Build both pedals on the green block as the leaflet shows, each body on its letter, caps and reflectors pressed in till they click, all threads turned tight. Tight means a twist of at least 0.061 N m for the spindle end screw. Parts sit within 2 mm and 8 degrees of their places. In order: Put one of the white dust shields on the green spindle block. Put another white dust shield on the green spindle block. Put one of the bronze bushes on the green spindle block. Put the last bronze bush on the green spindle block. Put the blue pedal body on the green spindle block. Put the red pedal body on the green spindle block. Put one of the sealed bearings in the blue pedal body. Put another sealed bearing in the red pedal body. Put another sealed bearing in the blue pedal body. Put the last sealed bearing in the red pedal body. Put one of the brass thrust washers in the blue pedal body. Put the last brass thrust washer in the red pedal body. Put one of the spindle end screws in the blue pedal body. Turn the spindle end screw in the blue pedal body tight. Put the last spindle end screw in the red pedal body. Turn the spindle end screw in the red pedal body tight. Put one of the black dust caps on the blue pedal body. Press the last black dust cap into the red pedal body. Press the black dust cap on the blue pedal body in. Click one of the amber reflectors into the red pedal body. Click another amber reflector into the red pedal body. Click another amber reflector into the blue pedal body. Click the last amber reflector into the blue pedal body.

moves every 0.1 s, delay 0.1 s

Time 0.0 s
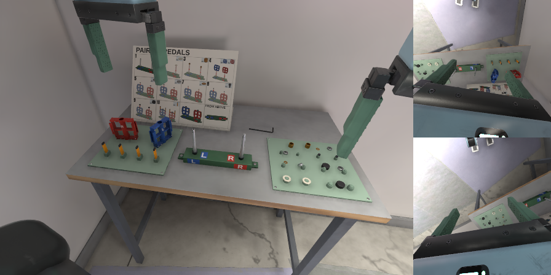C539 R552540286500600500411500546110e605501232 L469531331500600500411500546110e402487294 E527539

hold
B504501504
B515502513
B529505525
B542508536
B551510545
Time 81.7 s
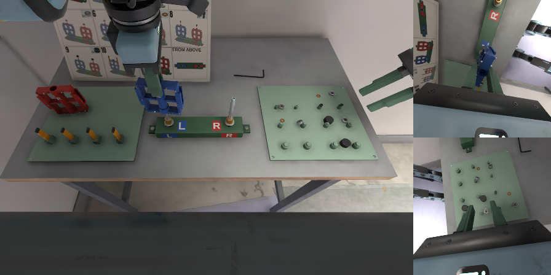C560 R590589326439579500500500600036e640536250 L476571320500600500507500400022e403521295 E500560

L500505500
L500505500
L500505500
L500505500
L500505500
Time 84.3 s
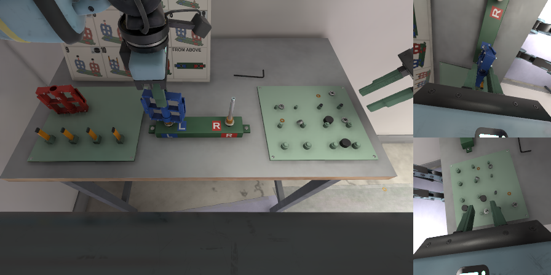C560 R590589326439579500500500600036e640536251 L476579320498600498507498400022e405526296 E500560

L497502498502500496500
L498502497503500497500
L499502497503500500500
L499502497502500503500
L500500498501500504500
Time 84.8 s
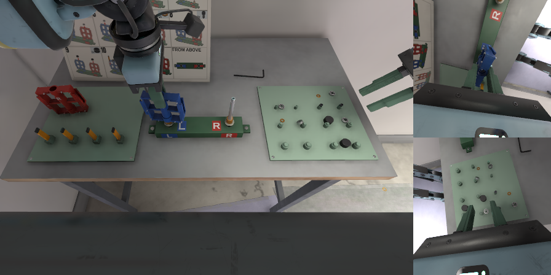C560 R590589326439579500500500600036e640536250 L476580320503600502507502400022e401526295 E500560

L501500500499500504500
L502500501497500504500
L502500502496500502500
L501500502496500499500
L500500501498500497500
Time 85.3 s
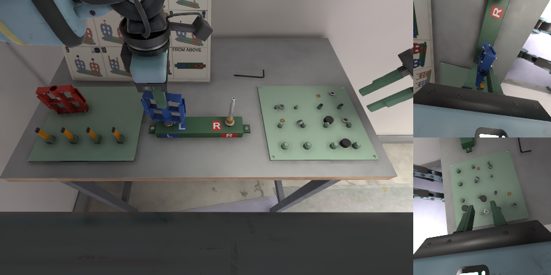C560 R590589326439579500500500600036e640536250 L476580320497600500506500400022e405526297 E500560

L499499499501500497500
L499499498502500499500
L499499498502500500500
hold
hold
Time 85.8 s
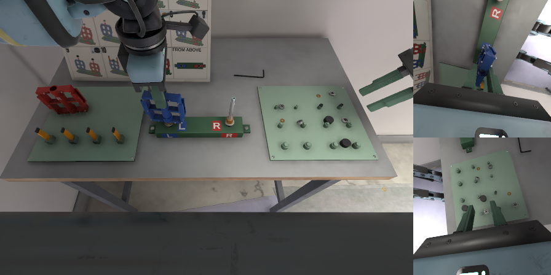C560 R590589326439579500500500600036e640536250 L476580320500600500506500400022e403526296 E500560

hold
L500500500
L500501500
L500502500
L500504500
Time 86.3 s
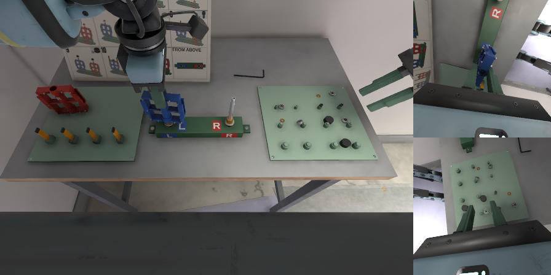C560 R590589326439579500500500600036e640536250 L476580320500600500506500400022e403526296 E500560

L500505500
L500505500
L500504500
L500504500
L500504499
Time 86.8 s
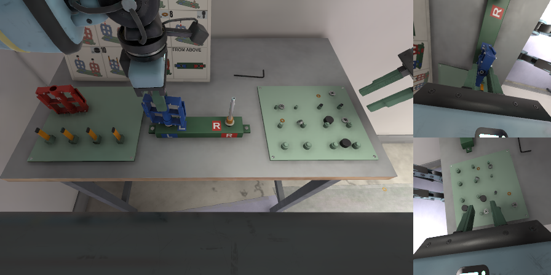C560 R590589326439579500500500600036e640536250 L476583320500600500506500400022e403528296 E500560

L500504499
L500500500
hold
hold
hold
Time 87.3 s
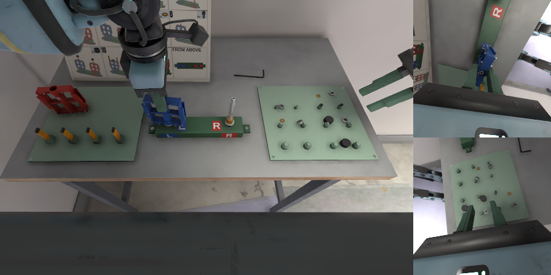C560 R590589326439579500500500600036e640536250 L476583320500600500506500400022e403528296 E500560

hold
hold
L500499500500497500500
L500499500500495500500
L500499500500495500500
L500499500500496500500
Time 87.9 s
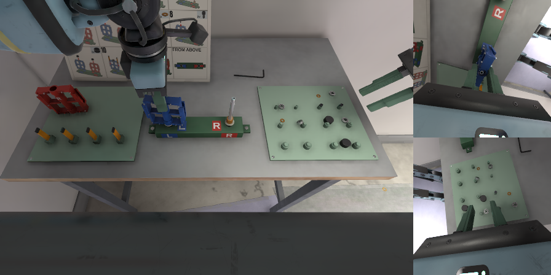C560 R590589326439579500500500600036e640536250 L476583320500600500511500401022e403528296 E500560

hold
hold
hold
L500500500500500500514
hold
hold
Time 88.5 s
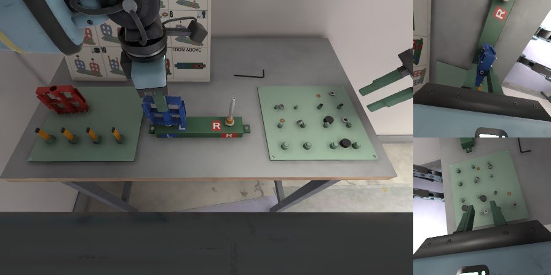C560 R590589326439579500500500600036e640536250 L476583320500600500514500401030e403528296 E500560

hold
L500500500500500500509
L500496500
L499491500
L497484500
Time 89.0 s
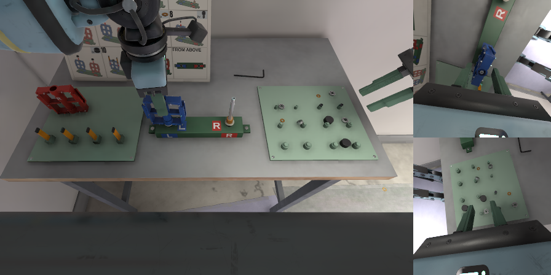C560 R590589326439579500500500600036e640536250 L476582320500600500514500401045e403527296 E500560

L493481501
L482485504500499500500
L471492507
L461498509500499500500
L455502510500498500500
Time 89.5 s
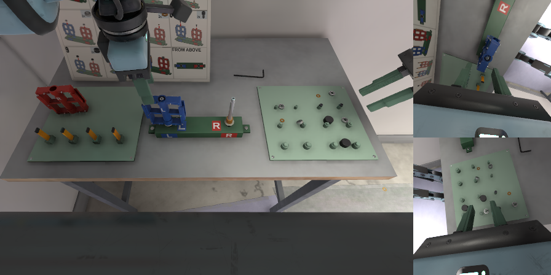C560 R590589326439579500500500600036e640536251 L468575321500600501514501401045e397525293 E500560

L453503510e470504481
L453503511499499501500e473502480
L453503511e475503480
L453504511500498500500e477505480
L453504511e478505480
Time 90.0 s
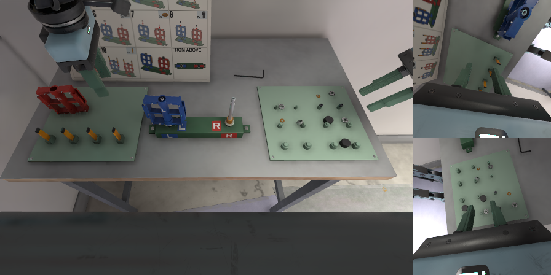C560 R590589326439579500500500600036e640536251 L444576327500600500517500401045e382527282 E500560

L453503511500498500500
L453503510
L454504510500499501500
L457504510500499501500
L463505509
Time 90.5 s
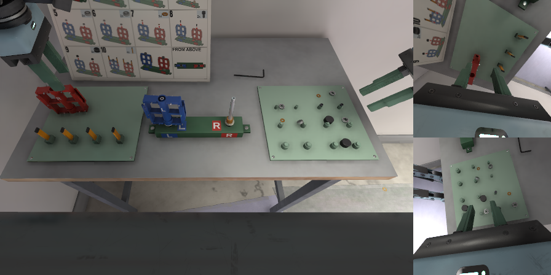C560 R590589326439579500500500600036e640536250 L418578333500600500520500402045e371530272 E500560

L474506506500499500500
L485507503
L494506501
L499504500
L501502500
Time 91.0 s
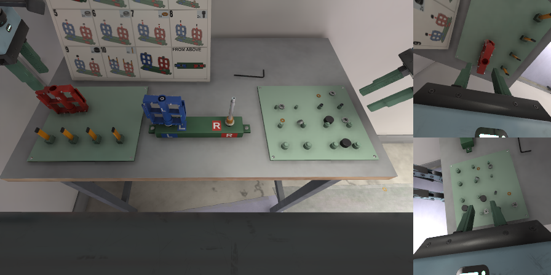C560 R590589326439579500500500600036e640536250 L406581335500600500521500402045e369532268 E500560

hold
L500501500
hold
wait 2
L502502500500501500500
L504505500500503500500
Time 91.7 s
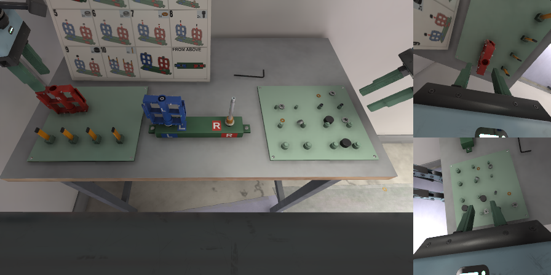C560 R590589326439579500500500600036e640536250 L406582336500600500521500402045e369532268 E500560

L506509499500506500500
L507512499500507500500
L506514500500505500500e502501503
L503515500500503500500
L501512500
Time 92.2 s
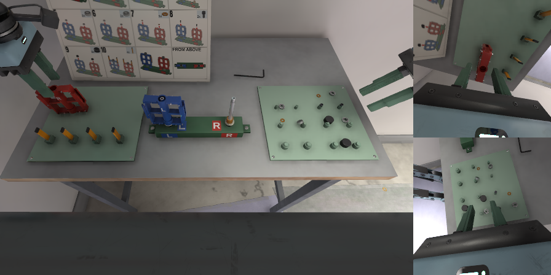C560 R590589326439579500500500600036e640536250 L409587335500600500512500401045e369534269 E500560

L500510500
L500506500
L500503500
L500501500
hold
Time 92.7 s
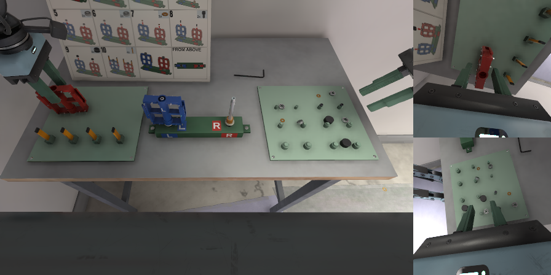C560 R590589326439579500500500600036e640536250 L409591335500600500511500401045e369535270 E500560

L500500500500500500460
L500500500500500500460
L500500500500500500460
L500500500500500500470
hold
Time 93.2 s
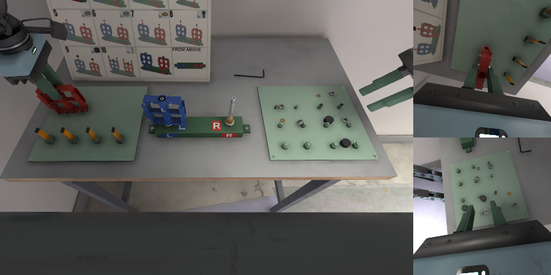C560 R590589326439579500500500600036e640536250 L409591335500600500511500401022e369535270 E500560

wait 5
L505496498
L513490497
L524482495500501500500
L532475494
L536471493500502500500
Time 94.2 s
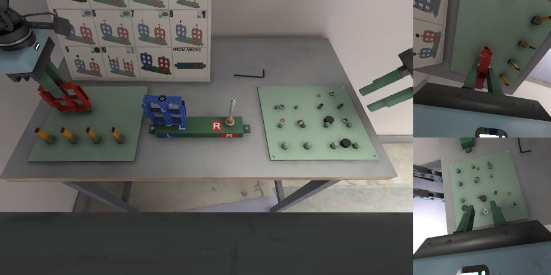C560 R590589326439579500500500600036e640536250 L414588334500600500511500401022e370534271 E500560

L538470492
L539471491500501500500e515484516
L539471491500501500500e518481515
L539470492500502500500
L539471492
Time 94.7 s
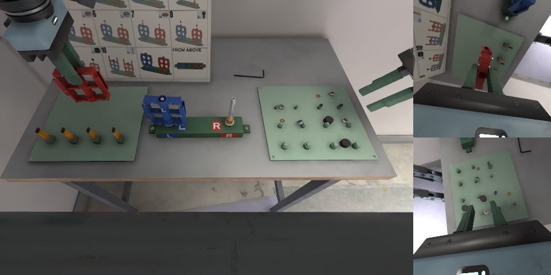C560 R590589326439579500500500600036e640536251 L435572330500600500508500400022e378526279 E500560

L540473492500502500500
L541478491
L544485490500501500500
L546492490500501500500
L548496490500502499500e532490516
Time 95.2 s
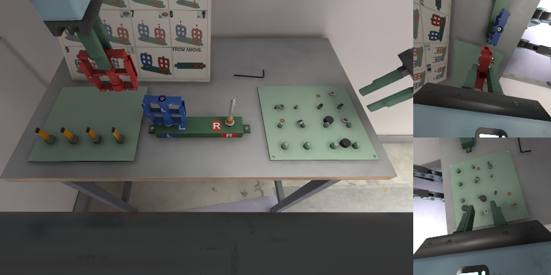C560 R590589326439579500500500600036e640536250 L457559325499600500505500400022e392519288 E500560

L548498490500502499500e534491515
L548499489e536492514
L548500489500501500500
L545498490500502500500
L541499491
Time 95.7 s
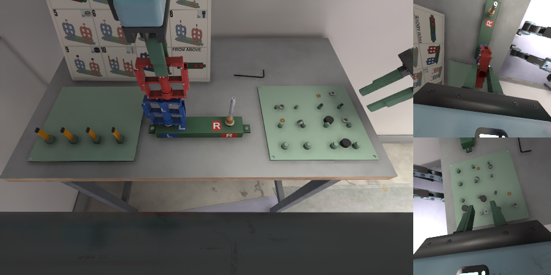C560 R590589326439579500500500600036e640536250 L483558319500600500503500400022e411514296 E500560

L531500494
L521501497
L512501499
L506501500
L502500500
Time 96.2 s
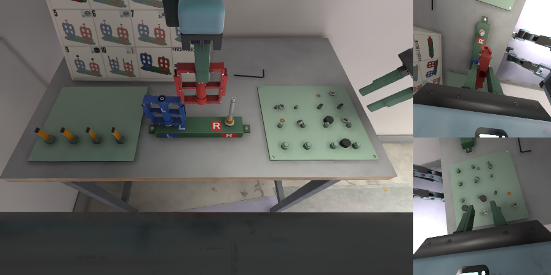C560 R590589326439579500500500600036e640536250 L498559316500600499501499400022e424514299 E500560

hold
hold
L500500500
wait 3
L505499501
L511500502500501500500
